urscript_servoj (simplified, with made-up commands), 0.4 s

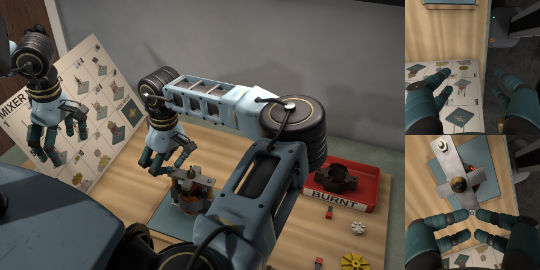R joints 98 18 -103 91 -82 80 95, 465 -21 144, 0 0 -100, -91 41 0, 8, tips 19 -12 108, 19 12 108, -19 10 108, -19 -10 108. L joints 103 59 -94 124 -81 92 -119, 391 194 215, 1 -1 -100, -100 6 -1, 74, tips 18 45 131, 19 -45 131, -19 -45 131, -19 45 131. Torso joints 754. Base. Camera -116 -324 780, 72 27 -64, 34 -94 -1
right: servoj([1.7176, 0.3167, -1.7949, 1.5819, -1.4337, 1.3941, 1.6650])
right: rq_move(236)
right: set_thumb([0.019, -0.012, 0.108])
right: set_index([0.019, 0.012, 0.108])
right: set_middle([-0.019, 0.010, 0.108])
right: set_ring([-0.019, -0.010, 0.108])
left: servoj([1.7992, 1.0304, -1.6346, 2.1591, -1.4057, 1.6080, -2.0687])
left: rq_move(86)
left: set_thumb([0.018, 0.045, 0.131])
left: set_index([0.019, -0.045, 0.131])
left: set_middle([-0.019, -0.045, 0.131])
left: set_ring([-0.019, 0.045, 0.131])
set_torso([0.754])
set_base([0.000, 0.000, 0.0000])

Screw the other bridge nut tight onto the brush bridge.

right: servoj([1.6889, 0.3543, -1.7557, 1.6696, -1.4748, 1.4185, 0.6695])
right: set_thumb([0.019, -0.012, 0.109])
right: set_index([0.019, 0.012, 0.109])
right: set_middle([-0.019, 0.013, 0.109])
right: set_ring([-0.019, -0.012, 0.109])
left: rq_move(85)
left: set_thumb([0.018, 0.046, 0.131])
set_base([0.000, 0.000, 0.0001])
